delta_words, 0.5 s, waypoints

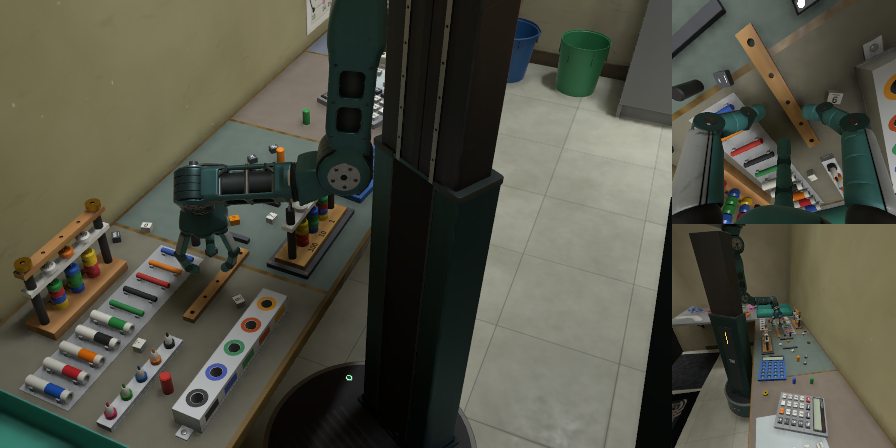R -247 940 1032, 0 100 0, 10 0 -99, 49, tips 0 -33 152, 28 16 152, -28 16 152. Base. Camera 1008, 0 63 77, 100 0 0

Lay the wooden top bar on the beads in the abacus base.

R right 3 down 54 away 2 tipaway 0 open 1t500500500i500500500m500500500 B500500500
